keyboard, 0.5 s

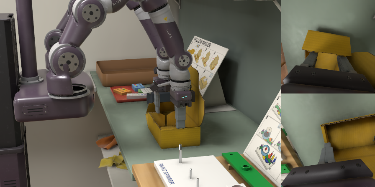R 123 505 1490, 0 100 -1, -18 0 98, 0. L 89 510 1693, 1 100 1, 99 -1 17, 62. Base. Camera 584, -1 26 97, 100 2 0

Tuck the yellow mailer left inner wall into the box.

L> d1 r19 s10
